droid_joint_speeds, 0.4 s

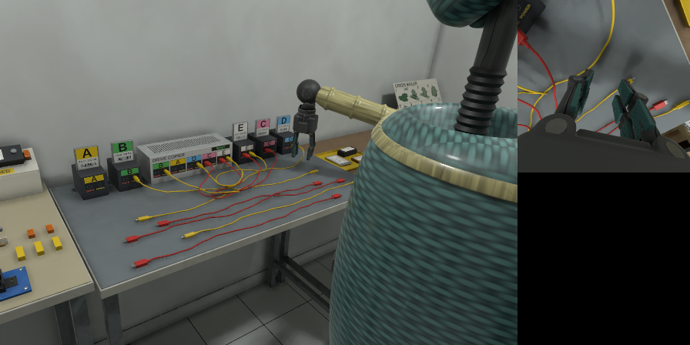R joints 134 102 56 107 -97 -102 92, 499 -735 77, 0 -2 -100, -100 -7 0, 44. Torso joints 566. Base. Camera 113 577 598, 36 -84 -41, -91 -42 6

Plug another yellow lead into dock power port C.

[-0.02, 0.19, 0.09, 0.15, -0.06, -0.10, 0.66, 0.61, 0.000, 0.000, 0.000, 0.000]
